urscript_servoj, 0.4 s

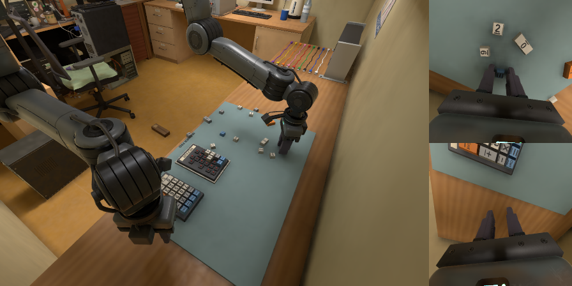R joints -14 2 -1 108 19 -95 43, 348 -270 100, 0 0 -100, 87 49 0, 28. L joints 12 -1 -5 69 1 -81 28, 488 203 26, -1 0 -100, -41 91 0, 28. Torso joints 626. Base. Camera 526 -348 537, -35 61 -71, 85 52 2
servoj([-0.2414, 0.0275, -0.0198, 1.8878, 0.3326, -1.6510, 0.7478]) # right
rq_move(179) # right
servoj([0.2052, -0.0244, -0.0911, 1.2021, 0.0226, -1.4153, 0.4912]) # left
rq_move(179) # left
set_torso([0.626])
set_base([0.000, 0.000, 0.0000])

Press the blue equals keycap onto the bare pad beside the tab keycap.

servoj([0.2066, -0.0241, -0.0901, 1.1980, 0.0222, -1.4110, 0.4906]) # left
rq_move(227) # left
set_base([0.000, 0.000, 0.0001])
